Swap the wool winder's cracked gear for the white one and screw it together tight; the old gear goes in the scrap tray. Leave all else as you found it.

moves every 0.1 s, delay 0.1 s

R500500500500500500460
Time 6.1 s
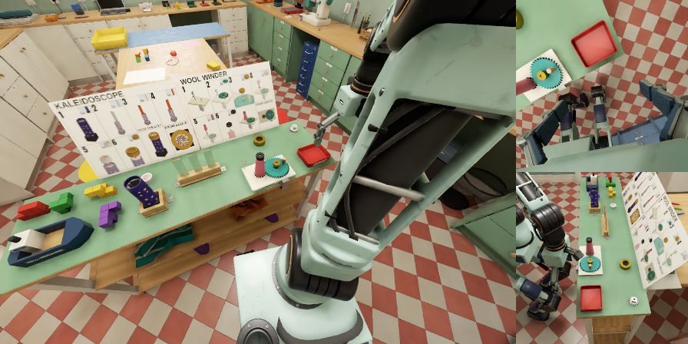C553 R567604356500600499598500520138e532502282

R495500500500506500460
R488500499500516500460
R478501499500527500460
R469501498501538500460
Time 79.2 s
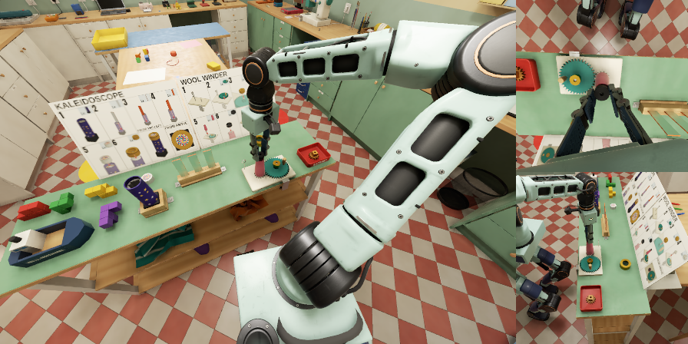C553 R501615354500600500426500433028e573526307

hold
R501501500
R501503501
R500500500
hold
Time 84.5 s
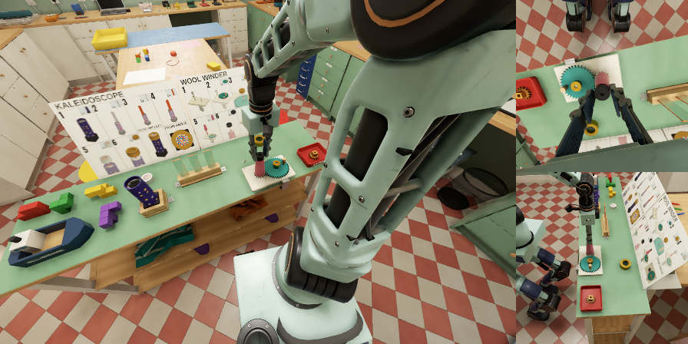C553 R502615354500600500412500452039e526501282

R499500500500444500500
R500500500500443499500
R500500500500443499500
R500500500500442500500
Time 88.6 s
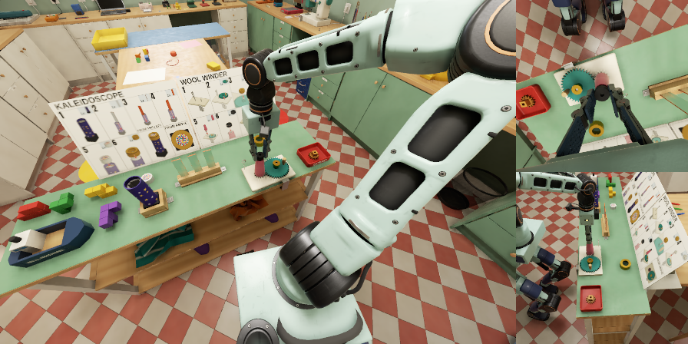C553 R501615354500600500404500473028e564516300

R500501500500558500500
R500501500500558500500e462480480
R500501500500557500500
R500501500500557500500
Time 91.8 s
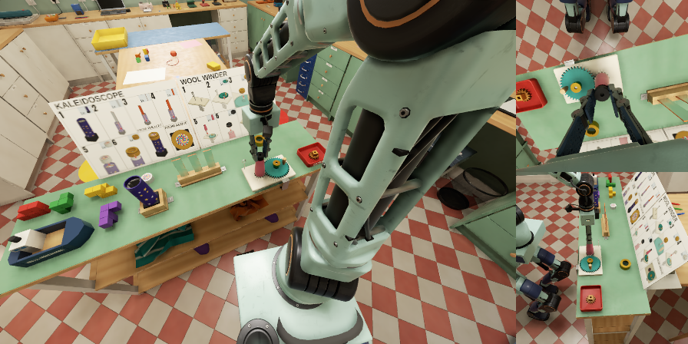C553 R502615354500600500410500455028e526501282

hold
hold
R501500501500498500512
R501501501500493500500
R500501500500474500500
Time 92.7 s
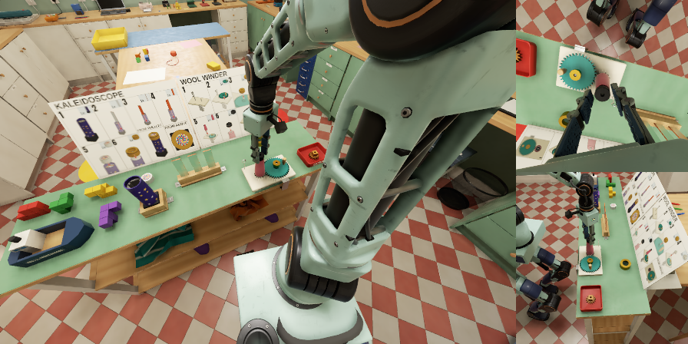C553 R502615354500600500451500413040e526501282

R500500500501442499500
R500500500500443500500
R500500500500444500500
R500500500500443500500
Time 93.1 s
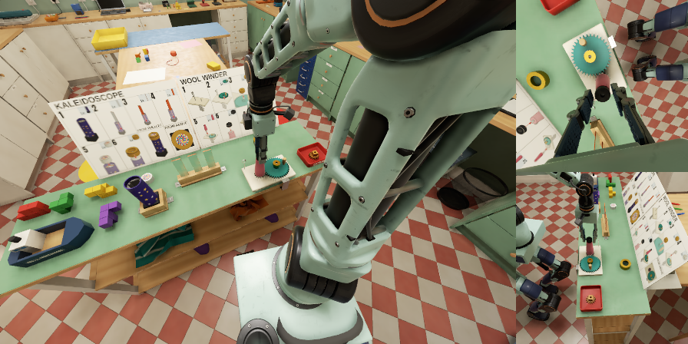C553 R502615354500600500535500406040e526501282

R500500500500442499500
R500500500500443499500e506501503
R500500500500444500500
R501500500500443500500
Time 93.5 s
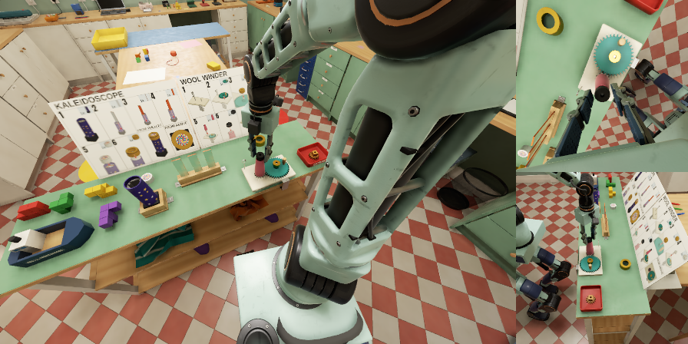C553 R502615354500600500594500466040e528501282

R499500500500443499500
R500500500500443499500
R500500500500443500500
R500501500500443500500
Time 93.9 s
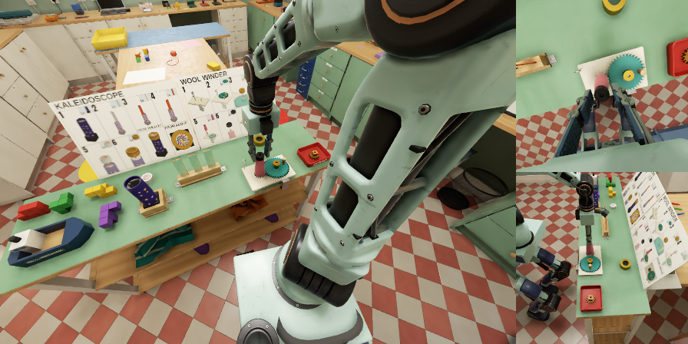C553 R502615354500600500587500550040e529501282

R500501500500442499500
R500500500500443499500e508501504
R499499500500443500500
R500500500500443500500
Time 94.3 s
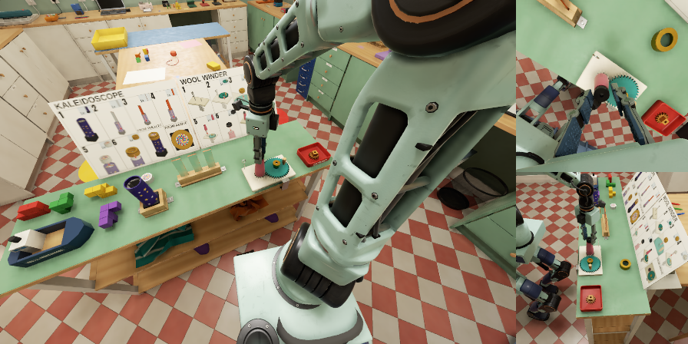C553 R502615354500600500519500598040e531502283

R500500500500444499500
R500500500500443499500
R500500500500444500500
R500500499500443500500e515503506
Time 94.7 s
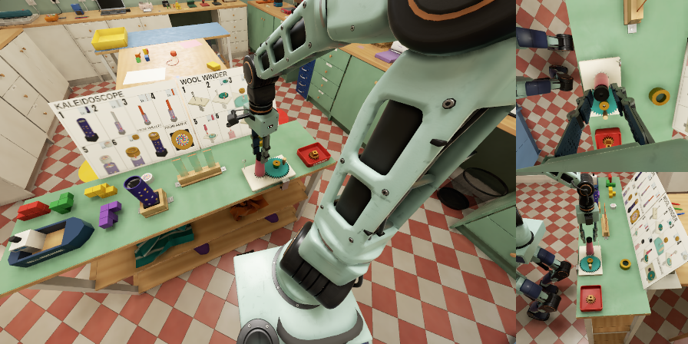C553 R502615354500600500437500577040e534502285

R500500500500443499500
R501500500500443499500
R500500500500444500500e525509510
R500500500500454500500e533513515
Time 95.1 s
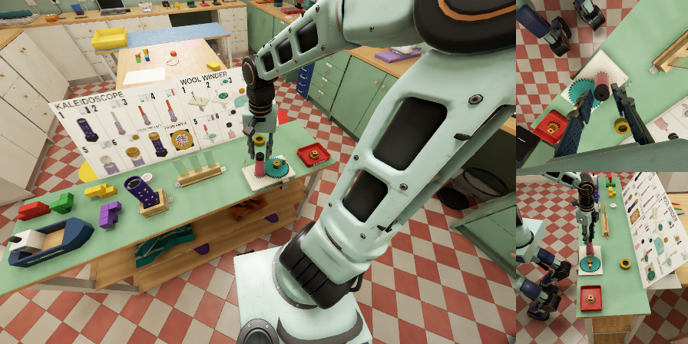C553 R502615354500600500400500501040e542504288

R500500500500462500500
R500500500500467500481e528515516
R500500500500475500500e528517516
R501500501500488500500
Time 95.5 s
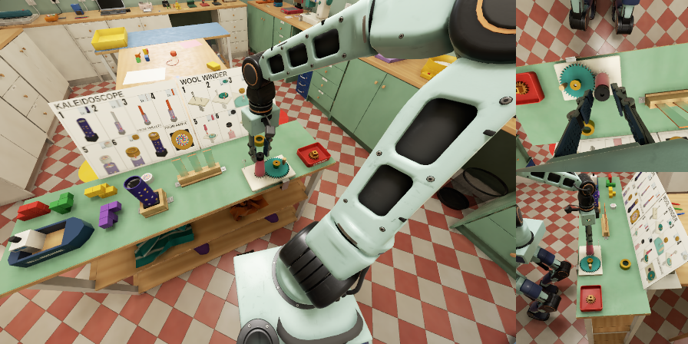C553 R502615354500600500419500442040e555510294

R500500500e508505505
R500500500500500500500e504503503
Re500501501
hold
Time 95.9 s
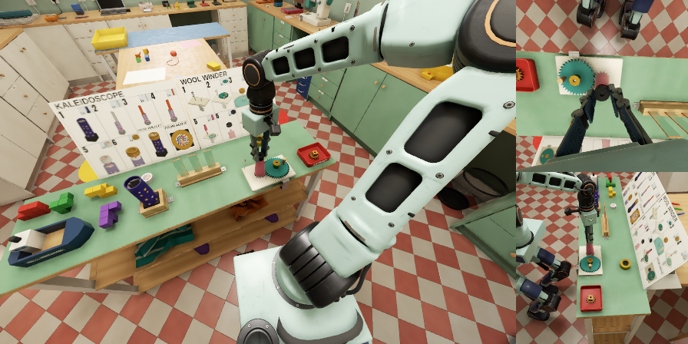C553 R501615354500600500426500433028e560513297

R501500500500501500504
R501500500500515500500e505504504
R501500500500538500500e503502503
R500500500500554500500
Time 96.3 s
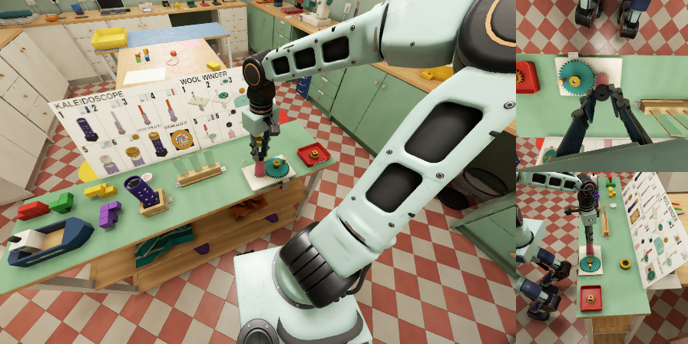C553 R502615354500600500420500440028e561513297

R500501500500558500500
R500501500500557500500e465481481
R500501500500557500500
R500501500500557500500
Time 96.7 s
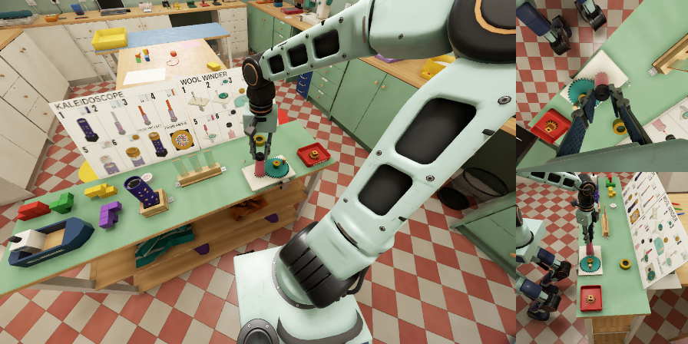C553 R501615354500600500402500519028e551508292

R500501500500556500500
R500501500500558500500
R500501500500557500500
R500501500501557500500
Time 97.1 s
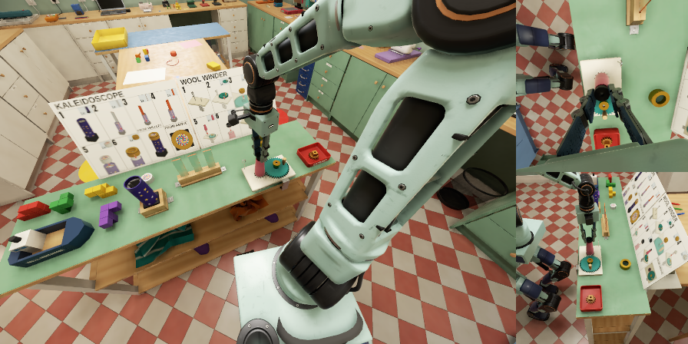C553 R502615354500600499452500588028e539503287

R499501501501557500500
R499501501500557500500
R500501501500558501500
R500501501501556501500
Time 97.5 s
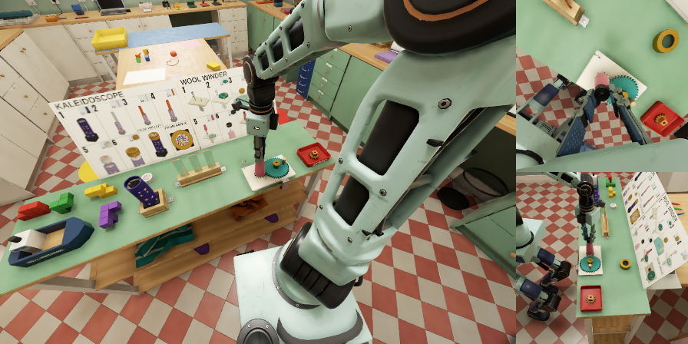C553 R502615354500600499537500593028e533502284

R500501501501557500500
R500501501500558500500
R500501501500558500500
R500501502500557500500
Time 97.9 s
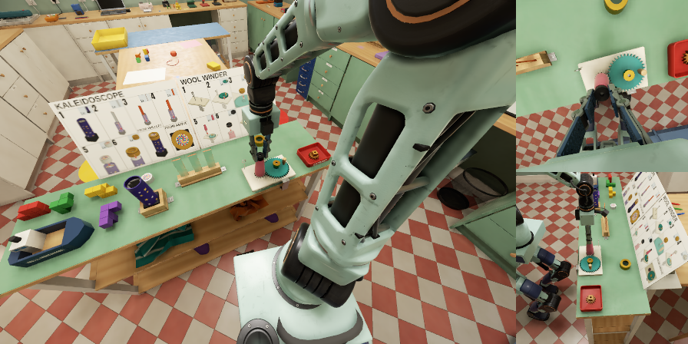C553 R502615354500600500595500532028e530502283

R500501502500558501500
R500501502501558501500
R501501501501558500500e500500499
R501501501501557500500
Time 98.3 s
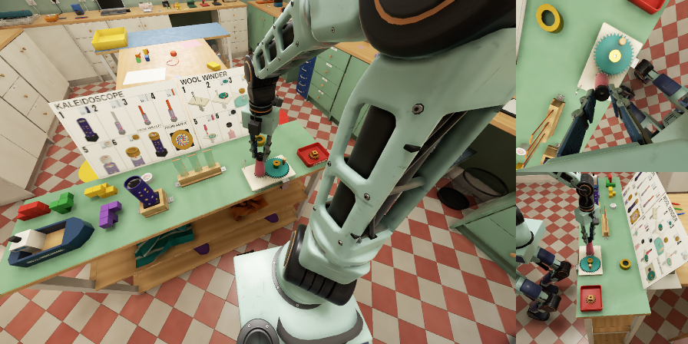C553 R502615354500600499586500448028e528501283

R501501501500557501500
R501501501500558500500
R501501501501558500500
R501501501501557500500
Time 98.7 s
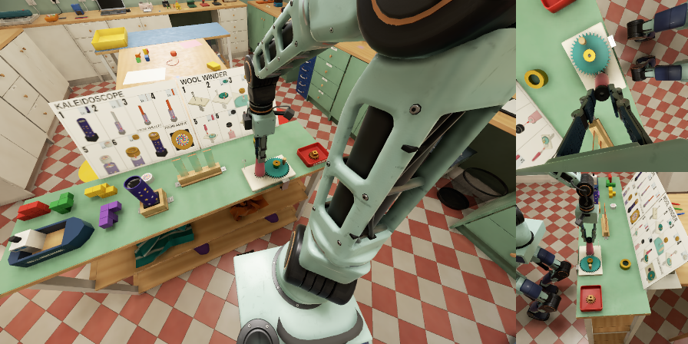C553 R501615354500600499515499401028e527501282

R501501501500557500500
R501501501500557500500
R501501501500557500500
R501501500500542500500
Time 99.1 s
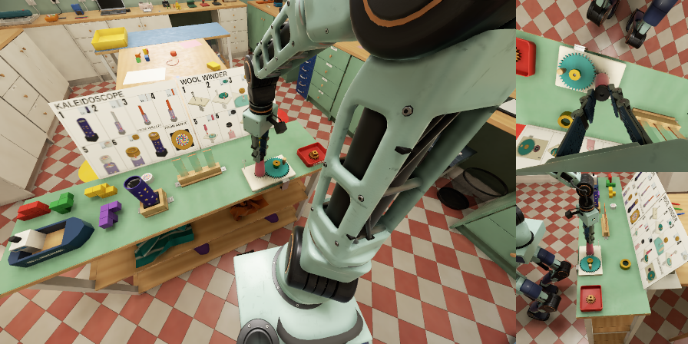C553 R502615354500600500434500425028e526501282

R501500500500518500500
hold
hold
R501500500500498500511
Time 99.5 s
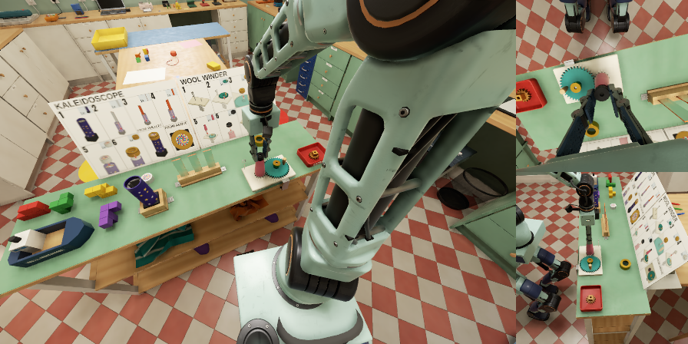C553 R502615354500600500410500455028e526501282

R501500500500494500500
R501500500500474500500
R499501500500453500500
R499501500500445500500
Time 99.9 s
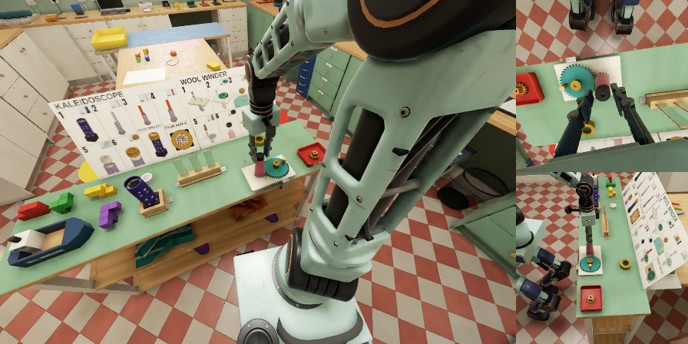C553 R502615354500600500420500440039e526501282

R500500500500442499500
R500500500500444499500
R500500500500443500500
R500500500500443500500e505500500
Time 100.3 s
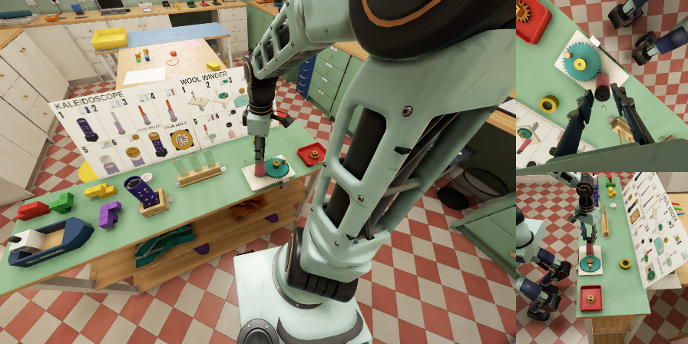C553 R502616354501600500492500400039e526501282

R500500500500443500500
R500500500500442500500
R500500500500443500500
R500500500500443499500
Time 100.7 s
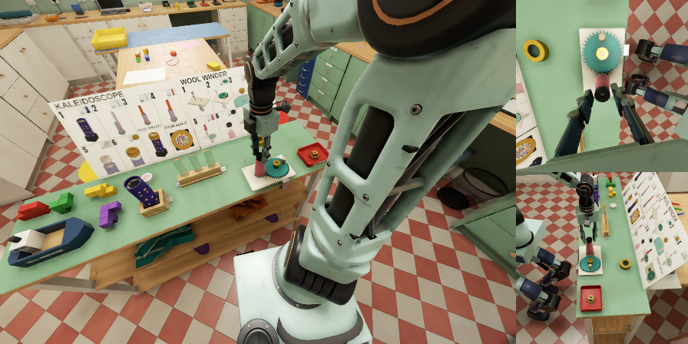C553 R502616354500600500571500430039e528501282

R500500500500442499500
R500500500500443500500e506501502
R500500500500444500500
R500500500500443500500
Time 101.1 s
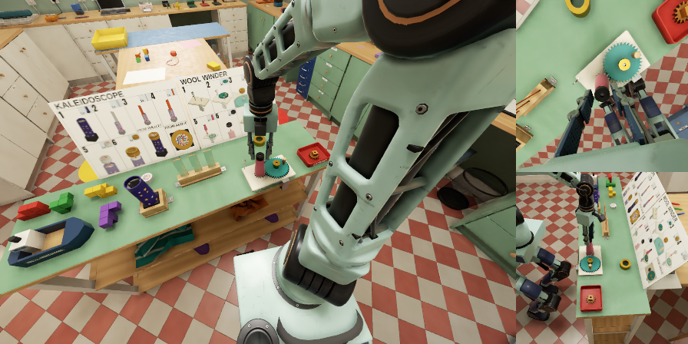C553 R502615354500600500600500508039e529501283

R500500500500443499500
R500500500500443499500
R500500500500444500500
R500500500500442500500e509501504
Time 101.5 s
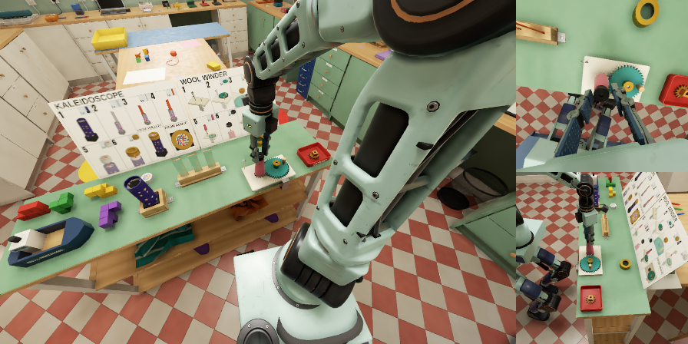C553 R502615354500600500558500581040e531502283

R500500500500442499500
R500500500500442499500
R500500500500444500500e512503504
R500500500500443500500
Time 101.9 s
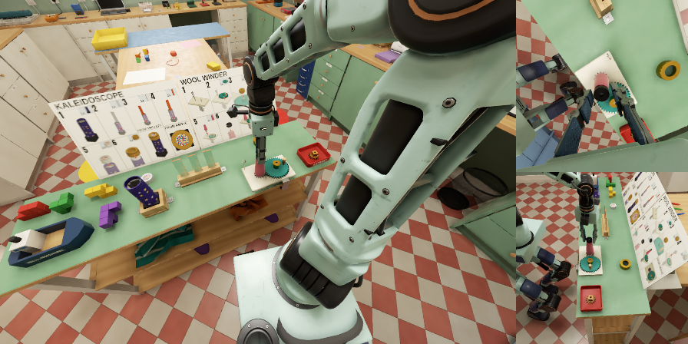C553 R502616354500600500475500597039e535502285

R501500500500442500500
R500500500500444499500e521506509
R500500500500443499500
R500500500500443500500
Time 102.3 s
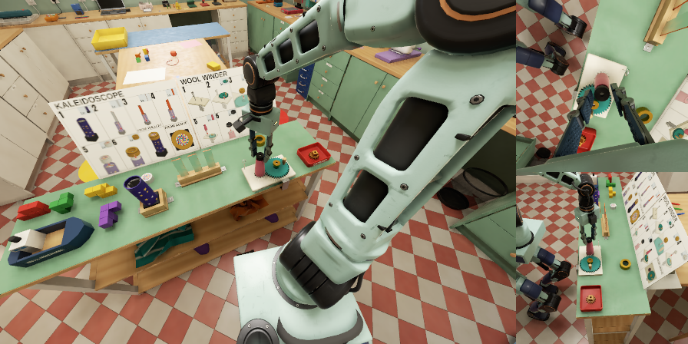C553 R502615354500600500410500543040e542504288

R500500500500443500500
R500501500500443500500
R500500500500447500460
R500500500500467500500
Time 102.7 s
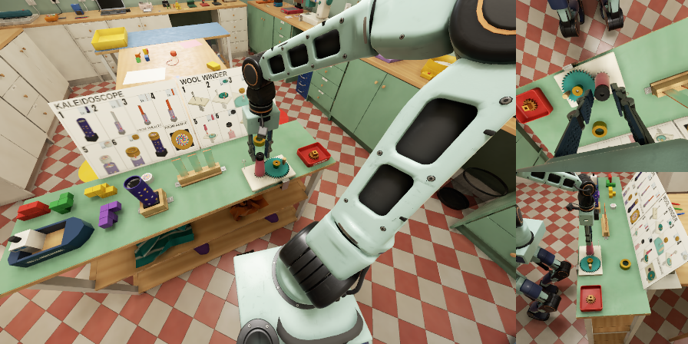C553 R502615354500600500409500459040e555510294

R500500500500488500500e512509509
hold
R500500500500500500500
hold
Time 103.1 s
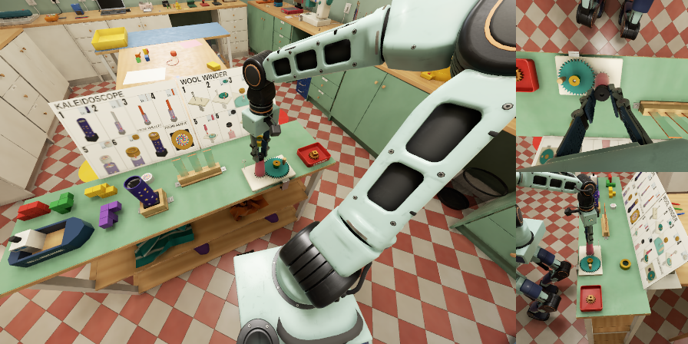C553 R501616354500600500426500433028e562515298

hold
hold
hold
R500500501500523500500e499500500
R500501500500546500500
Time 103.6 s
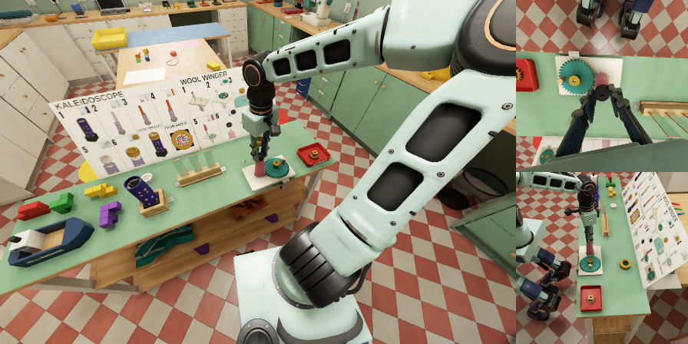C553 R501616354500600500423500436028e562514298

R500501500500554500500
R500501500500554500500e466480481
R500501500500554500500
R500501500500553500500
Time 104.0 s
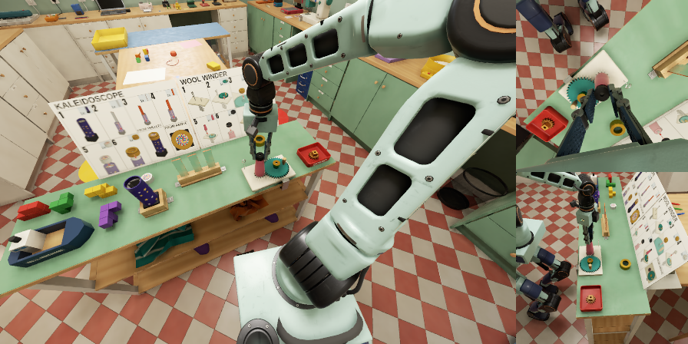C553 R502615354500600500401500512028e552508293

R500501500500554500500
R500501500500554500500
R500501500500555500500
R500501500500554501500
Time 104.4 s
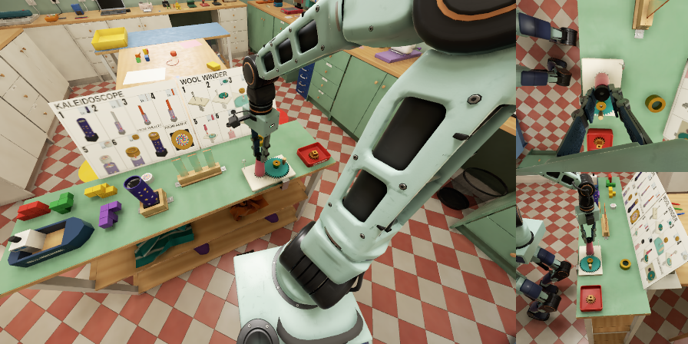C553 R502615354500600500442500581028e540504287

R500501500501555501500
R500501501500554500500
R500501501500553500500
R500501501501554500500
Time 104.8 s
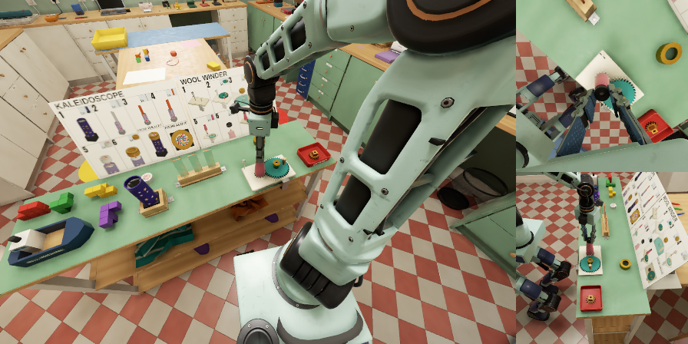C553 R502615354500600499520501598028e534502285

R500501501500554500500
R500501501500554500500
R500501501501555500500
R500501501501554500500
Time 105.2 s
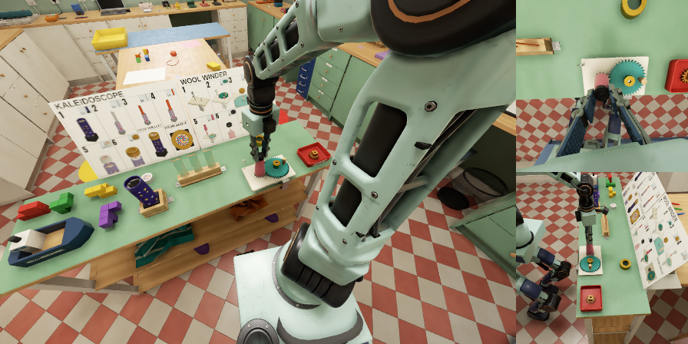C553 R502615354500600500585500552028e530502283

R500501501500554500500
R500501501500555501500
R500501501501554500500
R501501501500555500500
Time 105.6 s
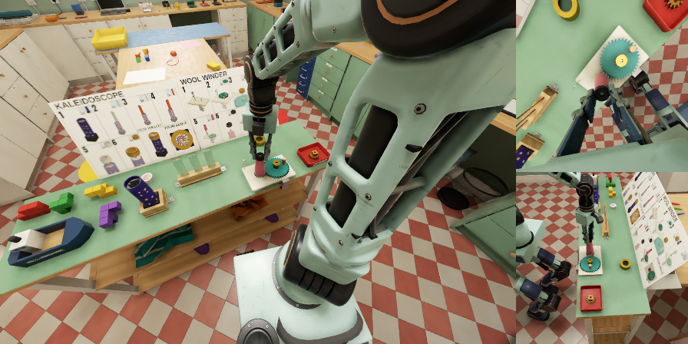C553 R502616354500600500596500472028e528501283

R501501501500554501500
R501501501501554500500e501500500
R501501501501554500500
R501501501501552501500
